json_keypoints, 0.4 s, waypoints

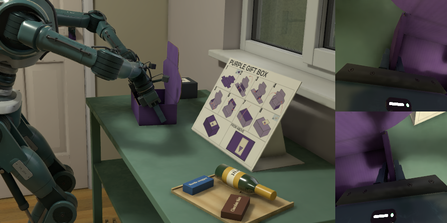R 531 -120 27, 46 -5 -89, 0 -100 6, 19. L 526 118 23, 44 1 -90, 0 -100 -1, 11. Base. Camera 165 -1870 581, 21 94 -28, 98 -21 2
{"right": {"points": [475.3, -114.5, 132.8, 530.7, -100.7, 25.4, 530.9, -139.6, 27.6]}, "left": {"points": [473.2, 116.1, 130.2, 526.4, 102.1, 22.5, 526.5, 132.9, 23.0]}, "base": [0.0, 0.0, 0.000]}

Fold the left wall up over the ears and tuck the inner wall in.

{"right": {"points": [478.5, -114.6, 129.9, 533.7, -100.8, 22.5, 533.9, -139.4, 24.6]}, "left": {"points": [476.4, 116.2, 128.1, 529.3, 102.5, 20.2, 529.4, 132.7, 20.6]}, "base": [0.1, -0.1, -0.001]}
